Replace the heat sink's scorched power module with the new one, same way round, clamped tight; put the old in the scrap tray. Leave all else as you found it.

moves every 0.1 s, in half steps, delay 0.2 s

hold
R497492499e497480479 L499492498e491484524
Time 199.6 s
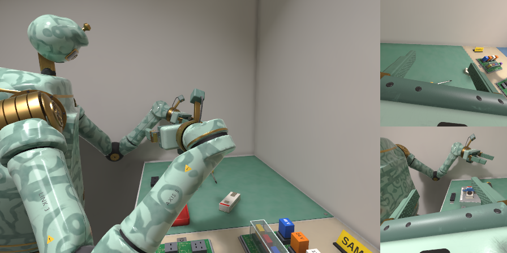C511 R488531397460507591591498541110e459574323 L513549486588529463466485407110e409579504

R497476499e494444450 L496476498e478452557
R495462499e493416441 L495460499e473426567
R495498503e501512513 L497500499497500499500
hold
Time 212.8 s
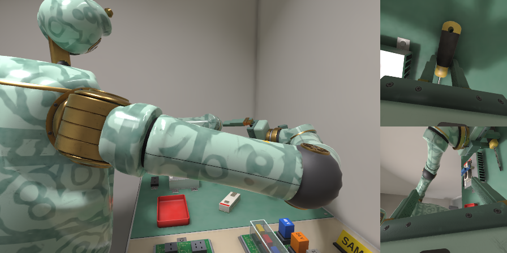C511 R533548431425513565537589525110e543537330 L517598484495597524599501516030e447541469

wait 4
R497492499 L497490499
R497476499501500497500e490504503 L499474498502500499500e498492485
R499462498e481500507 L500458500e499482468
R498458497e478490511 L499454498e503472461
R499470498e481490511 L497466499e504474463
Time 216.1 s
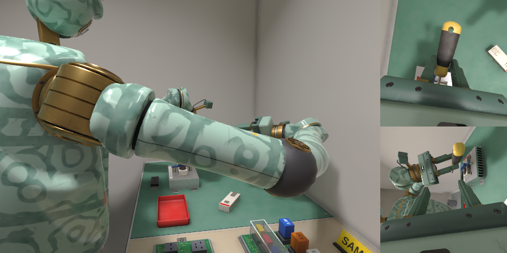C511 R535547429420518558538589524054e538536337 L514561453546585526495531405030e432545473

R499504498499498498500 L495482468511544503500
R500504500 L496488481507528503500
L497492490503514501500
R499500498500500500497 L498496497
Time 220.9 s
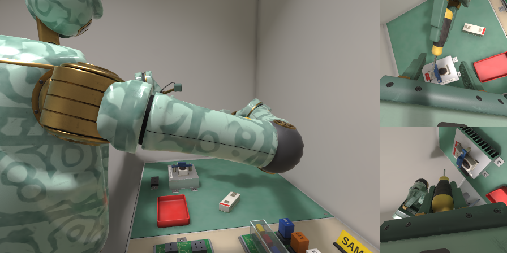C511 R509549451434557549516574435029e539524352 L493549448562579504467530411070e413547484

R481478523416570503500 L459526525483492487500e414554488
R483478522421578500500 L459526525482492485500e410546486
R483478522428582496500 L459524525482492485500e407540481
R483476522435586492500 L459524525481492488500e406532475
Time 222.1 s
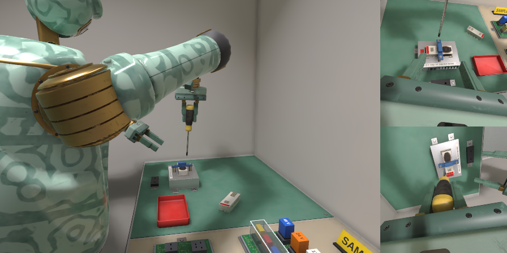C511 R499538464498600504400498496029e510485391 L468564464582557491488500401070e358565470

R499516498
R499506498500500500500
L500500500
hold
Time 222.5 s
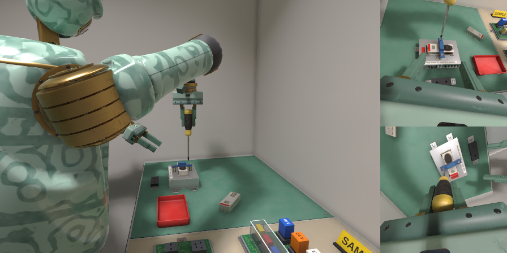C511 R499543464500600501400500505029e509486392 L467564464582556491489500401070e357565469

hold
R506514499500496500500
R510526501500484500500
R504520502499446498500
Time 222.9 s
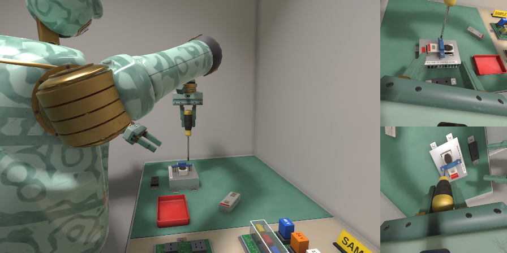C511 R499543464500600501400500505029e510487392 L467565464582556491489500401070e357565469

R498508504499408494500
R497508502499390494500
R500508500501386497500
R502508499502384499500
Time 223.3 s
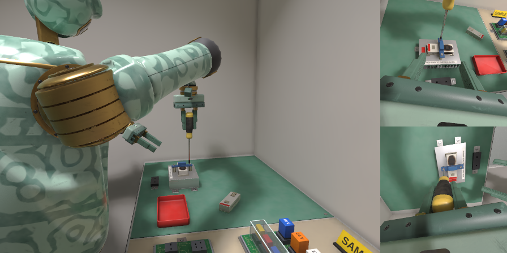C511 R499545465502600500409502458029e508487394 L467564464582556491489500401070e357565469

R502508499501384497500
R501508502501384497500
R501508502501386497500
R503508501502386499500
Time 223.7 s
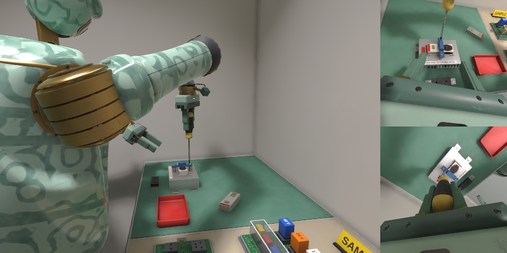C511 R499545465502600502473502404029e509486393 L467565464582556491489500401070e357565469

R502508499502384499500
R502508499502384499500
R502508499502386499500
R500508500501386502500
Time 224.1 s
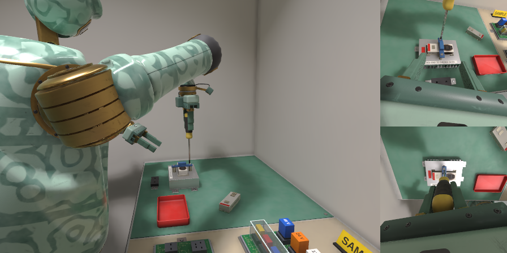C511 R499545465502600503555501416029e510486392 L467565464582556491489500401070e357565469

R500508500501384502500
R500508500502384499500
R500508500502384499500
R502508499500386500500
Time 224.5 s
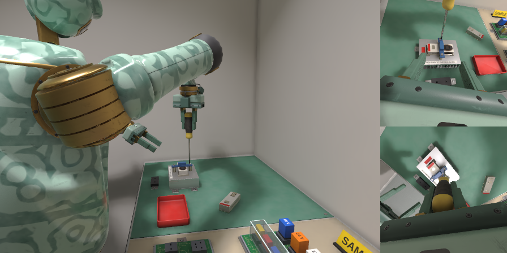C511 R499545465500600503599501487029e510486392 L467565464582556491489500401070e357565469

R503508501500386500500
R502508499500386500500
R502508499500384500500
R502508499500384500500
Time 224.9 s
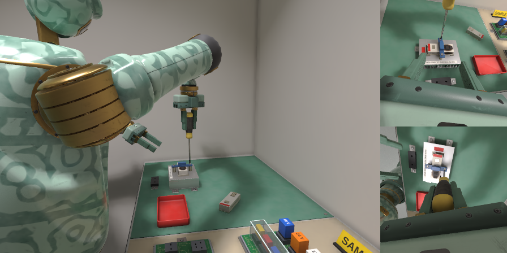C511 R499545465499600501575500566029e509486393 L467565464582556491489500401070e357565469

R502508499502386499500
R500508500502386499500
R501508502502392499500
R501508502499432498500
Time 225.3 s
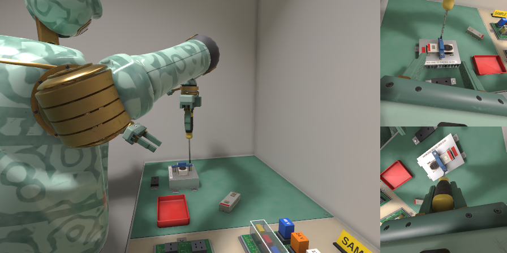C511 R499545465499600500499500600029e508486393 L467564464582556491489500401070e357565469

R503508501500476500500
hold
hold
R499492498499496498500
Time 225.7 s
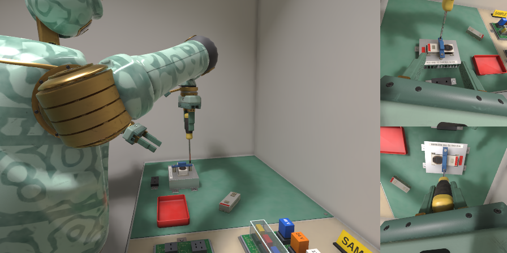C511 R500546465499600499459501591029e507486394 L467565464582556491489499401070e357565469

R500486500499500498500
R500486500499542498500
R499494498499590498500
R499498498500612500500
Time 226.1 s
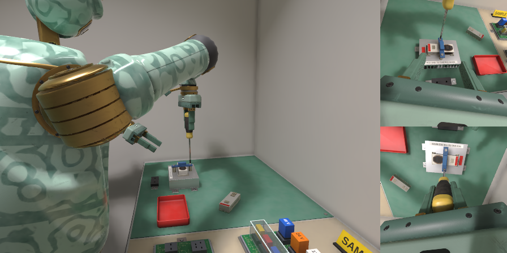C511 R500544465500600499463501593029e507485394 L467565464582556491489499401070e357565469

R499498498500616500500
R499498498500614500500
R499498498499616498500
R499498498499616498500
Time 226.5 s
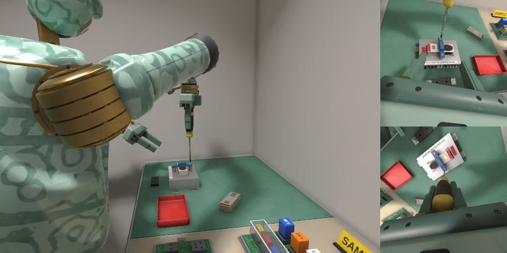C511 R500544465499600500543501590029e508485393 L467565464582556491489500401070e357565469

R497498499500616500500
R498498501500616500500
R500500500499616498500
R499500498499616498500
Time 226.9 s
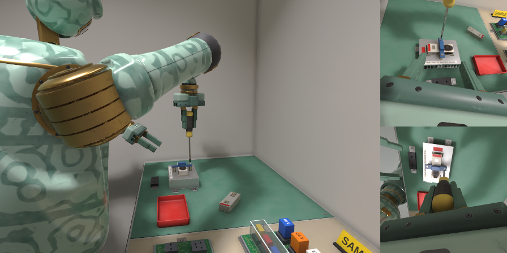C511 R500544465499600502599501515029e509485392 L467565464582556491489500401070e357565469

R499498498499618498500
R500498500499616498500
R500498500499616498500
R499498498500618500500
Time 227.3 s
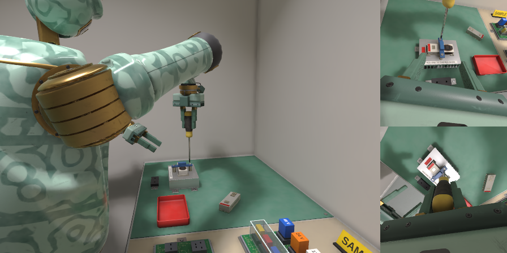C511 R499544465501600503581501442029e509485392 L467565464582556491489500401070e357565469

R499498498500616500500
R500500500499616498500
R500500500499616498500
R499498498499616498500
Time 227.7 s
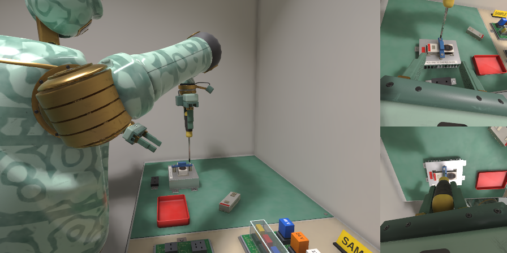C511 R500544465503600502508502400029e508485393 L467565464582556491489500401070e357565469

R499498498500616500500
R500498500500616500500
R500500500499608498500
R499510498499568498500
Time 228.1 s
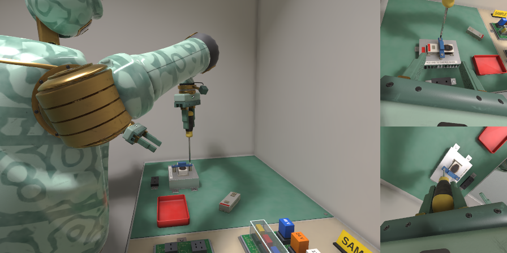C511 R500544465503600501428503431029e507485393 L467565464582556491489500401070e357565469

R499516498500516500500
R501512497501456502500
R500504500501408502500
R500502500500388500500
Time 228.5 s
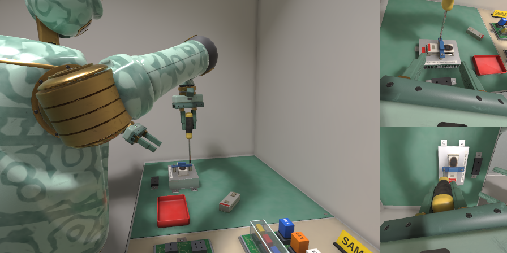C511 R500546465503600500412503452029e508486394 L467564464582556491489500401070e357565469

R498502501500384500500
R499502498501382502500
R499502498501380502500
R499502498501382502500
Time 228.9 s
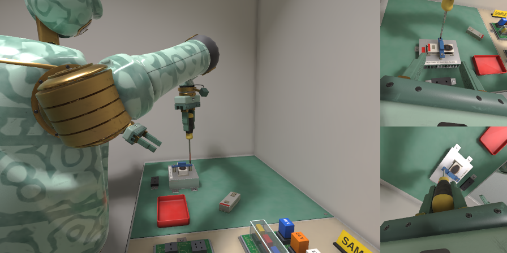C511 R500546465504600502478502402029e508486393 L467565464582556491489500401070e357565469

R499502498501384502500
R499502498501382502500
R499504498500382500500
R497504499500382500500
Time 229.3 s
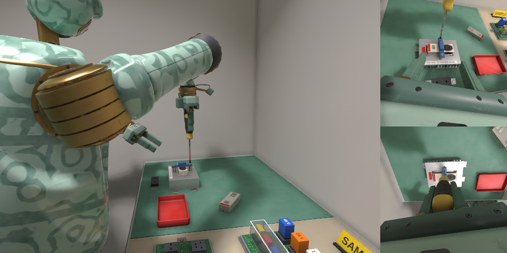C511 R500546465502600503551502414029e510486392 L467565464582556491489500401070e357565469

R499504498500382500500
R499504498501382502500
R501504497499382503500
R499504498498382501500
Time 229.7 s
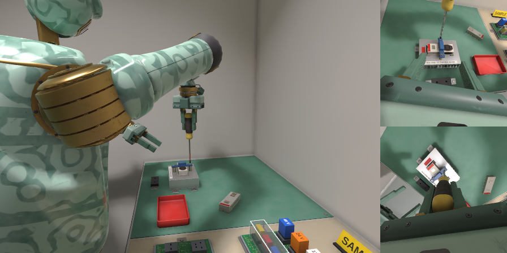C511 R500546465501600503599500484029e510486392 L467565464582556491489500401070e357565469

R499502498500382500500
R499502498500384500500
R500502500500382500500
R500502500500382500500
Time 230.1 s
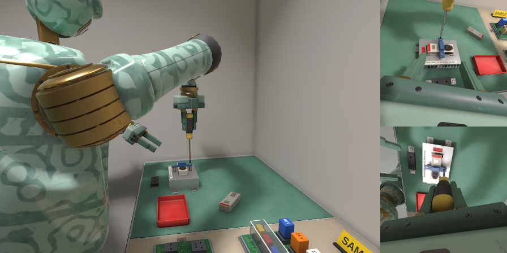C511 R500546465499600501568500573029e509486393 L467565464582556491489500401070e357565469

R500502500500384500500
R502502499500382500500
R502502499500390500500
R502494499500430500500
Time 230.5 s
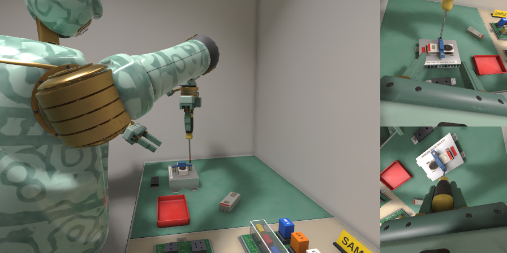C511 R500546465500600499488501599029e507486394 L467565464582556491489500401070e357565469

R500484500500482500500
R499484498499544498500
R499492498499590498500
R499498498500610500500
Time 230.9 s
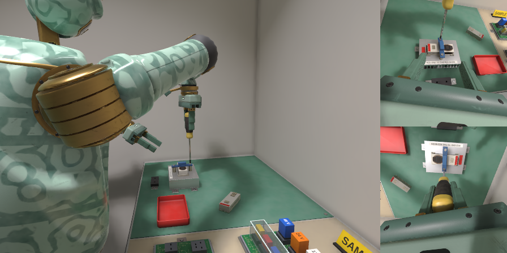C511 R500544465500600499466501594029e506485394 L467565464582556491489499401070e357565469

R499500498500616500500
R499498498500614500500
R500498500500616500500
R499498498499616498500
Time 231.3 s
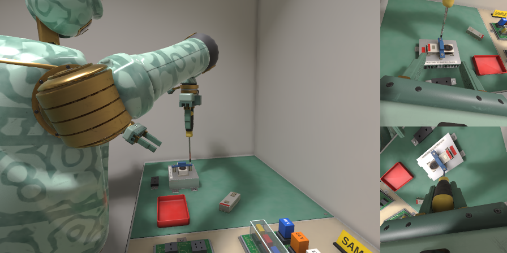C511 R500544465499600500545500589029e508485393 L467565464582556491489500401070e357565469

R499498498499616498500
R500498500499616498500
R500498500500616500500
R497500499500614500500
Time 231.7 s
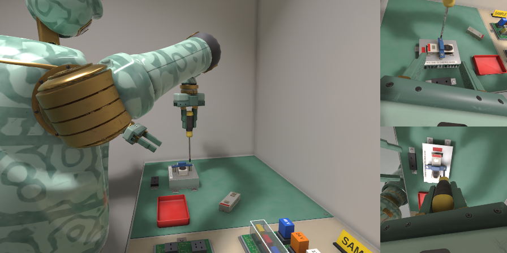C511 R500544465499600502599500512029e509485392 L467565464582556491489500401070e357565469

R499498498499614498500
R500498500499616498500
R500498500499616498500
R499500498499616498500
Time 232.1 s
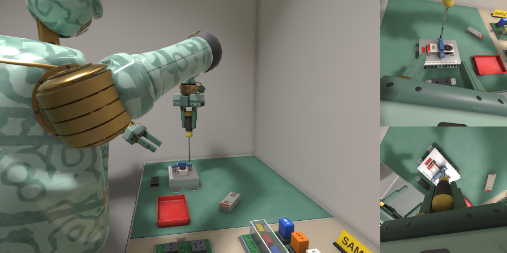C511 R500544465501600503574501433029e509484392 L467565464582556491489500401070e357565469

R499498498499616498500
R499498498500616500500
R500498500500616500500
R500500500499616498500
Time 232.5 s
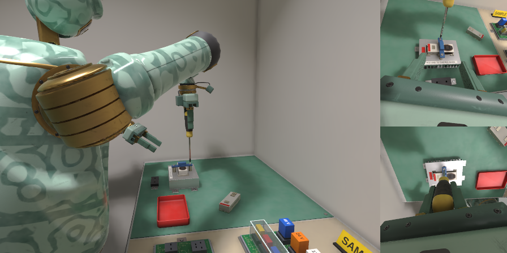C511 R500544465503600502496502400029e508484392 L467565464582556491489500401070e357565469

R499500498499616498500e497512507
R499498498500614500500
R502498499500606500500
R500498500500568500500
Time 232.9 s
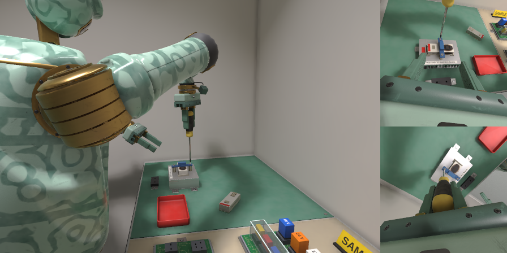C511 R500544465504600500428503431029e508486393 L467565464582556491489500401070e357565469

hold
R499498498
R499500498500500500500
hold
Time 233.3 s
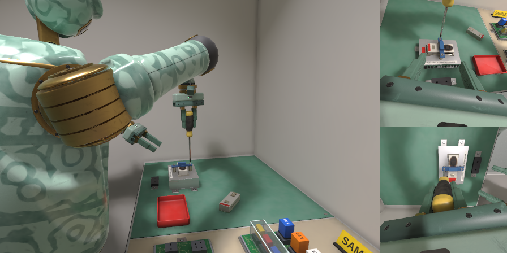C511 R500544465503600500406503465029e507486394 L467565464582556491489499401070e357565469

R499500498
R501508497500496500500
R501516497500486500500
R499514498500448500500
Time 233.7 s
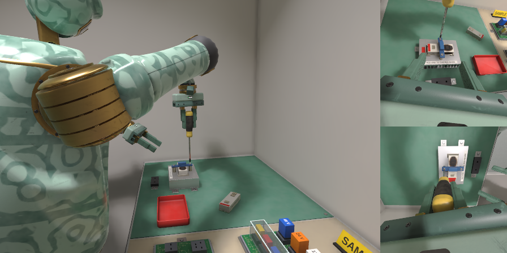C511 R500544465503600500406503465029e508487394 L467565464582556491489499401070e357565469

R500504500499408498500
R500504500499390498500
R500504500498386501500
R500504500500384500500
